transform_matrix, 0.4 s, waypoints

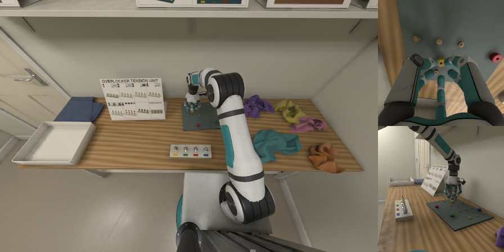R 683 195 61, 0 0 -100, -77 64 0, 32, tips 0 -24 146, 23 -7 147, 14 19 147, -14 20 146, -23 -7 147. Camera 15 191 782, 56 3 -83, 5 -100 0
matrix: -0.639 -0.769 -0.004 0.683 -0.769 0.639 -0.001 0.195 0.003 0.003 -1.000 0.061; gripper: 0.032; thumb: 0.000 -0.024 0.146; index: 0.023 -0.007 0.147; middle: 0.014 0.019 0.147; ring: -0.014 0.020 0.146; little: -0.023 -0.007 0.147

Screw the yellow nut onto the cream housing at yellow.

matrix: -0.639 -0.769 -0.003 0.682 -0.769 0.639 0.000 0.194 0.002 0.002 -1.000 0.025; middle: 0.014 0.020 0.146; little: -0.023 -0.007 0.146
